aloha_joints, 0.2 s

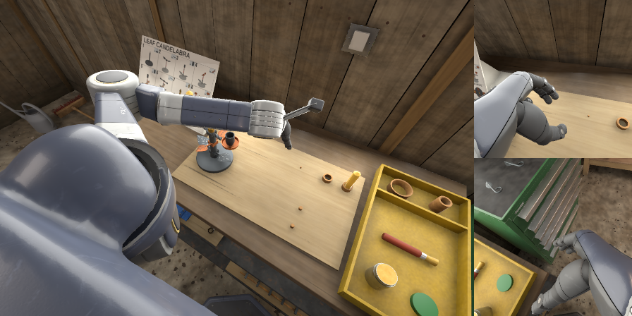R joints 82 5 -7 131 36 -110 35, 288 -406 204, 51 47 -72, 33 -88 -34, 96, tips 15 -12 123, 21 106 124, 4 106 125, -13 107 122, -28 104 102. L joints 60 82 -98 113 36 -74 116, 526 236 215, 31 -28 -91, -70 -71 -2, 44, tips 15 -17 124, 24 -76 125, 7 -76 126, -10 -40 66, -21 -39 60. Torso joints 653. Base. Head 41 51. Camera 90 50 688, 47 41 -78, 66 -75 0
[1.047, 1.427, -1.712, 1.975, 0.624, -1.289, 2.021, 0.46, 0.015, -0.017, 0.124, 0.024, -0.076, 0.125, 0.007, -0.076, 0.126, -0.010, -0.040, 0.066, -0.021, -0.039, 0.060, 1.429, 0.096, -0.124, 2.284, 0.628, -1.926, 0.617, 1.00, 0.015, -0.012, 0.123, 0.021, 0.106, 0.124, 0.004, 0.106, 0.125, -0.013, 0.107, 0.122, -0.028, 0.104, 0.102, 0.653, 0.000, 0.000, 0.000, 0.716, 0.898]

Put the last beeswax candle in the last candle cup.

[0.900, 1.398, -1.724, 1.865, 0.608, -1.240, 1.994, 0.46, 0.015, -0.017, 0.124, 0.024, -0.076, 0.125, 0.007, -0.076, 0.126, -0.010, -0.040, 0.066, -0.021, -0.039, 0.060, 1.429, 0.094, -0.124, 2.283, 0.629, -1.925, 0.615, 1.00, 0.015, -0.012, 0.123, 0.021, 0.106, 0.124, 0.004, 0.106, 0.125, -0.013, 0.107, 0.122, -0.028, 0.104, 0.102, 0.654, 0.000, 0.000, 0.000, 0.715, 0.898]
